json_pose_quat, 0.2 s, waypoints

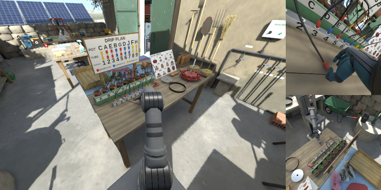R 545 -294 866, 5 9 -99, 86 -52 -1, 11, tips 14 22 91, 14 57 92, 5 36 62. Base. Head -39 39. Camera 7 105 1506, 60 -48 -63, -63 -78 0
{"arm": {"position": [0.545, -0.294, 0.866], "rotation": [0.027, -0.870, -0.491, -0.043], "gripper": 0.011, "thumb": [0.014, 0.022, 0.091], "index": [0.014, 0.057, 0.092], "middle": [0.005, 0.036, 0.062]}, "base": [0.000, 0.000, 0.000], "head": [-0.675, 0.686]}

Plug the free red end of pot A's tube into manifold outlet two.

{"arm": {"position": [0.549, -0.286, 0.844], "rotation": [0.025, -0.871, -0.489, -0.040], "gripper": 0.012, "thumb": [0.013, 0.022, 0.091], "index": [0.014, 0.056, 0.091]}, "base": [0.000, 0.001, 0.000], "head": [-0.666, 0.689]}
